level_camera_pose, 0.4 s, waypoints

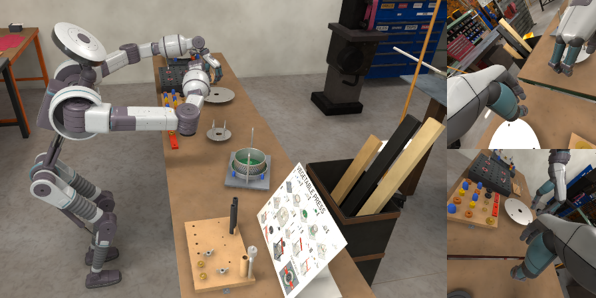R -100 940 2063, 9 100 -3, 26 0 97, 76, tips 21 9 153, 30 106 155, 6 106 155. L -47 914 2261, 0 100 1, -89 0 45, 16, tips 21 -40 153, 30 -76 155, 6 -76 155. Base. Camera 1107, 1 54 84, 100 -3 0
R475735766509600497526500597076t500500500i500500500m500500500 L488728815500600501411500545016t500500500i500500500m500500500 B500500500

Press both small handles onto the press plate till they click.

R480737756507600495554500584057t500508500i500490500m500490500 Lm500499499
